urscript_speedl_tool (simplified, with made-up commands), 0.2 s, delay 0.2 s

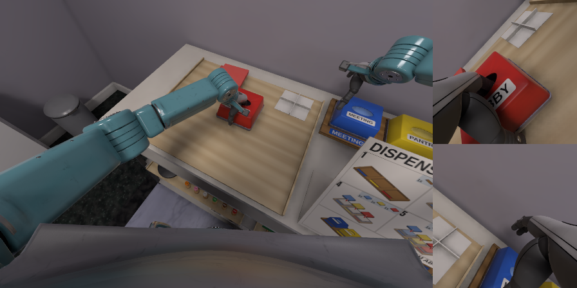R 414 412 437, -3 100 7, 52 -4 85, 96, tips 15 -32 111, 21 126 111, 4 126 112. L 73 534 437, -6 99 -9, -55 -10 -83, 56, tips 15 -11 125, 21 -82 125, 4 -83 125. Base. Camera 566, 0 86 51, 100 0 0

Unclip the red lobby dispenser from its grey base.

right: speedl(in_tool([0.000, 0.000, 0.000, 0.00, 0.00, 0.00]), a=5)
right: rq_move(0)
right: set_thumb([0.000, 0.000, 0.000])
right: set_index([0.000, 0.000, 0.000])
right: set_middle([0.000, 0.000, 0.000])
left: speedl(in_tool([0.000, 0.000, 0.000, 0.00, 0.00, 0.00]), a=5)
left: rq_move(145)
left: set_thumb([0.000, 0.000, 0.000])
left: set_index([0.000, 0.000, 0.000])
left: set_middle([0.009, 0.077, -0.037])
set_base([0.000, 0.000, 0.00])
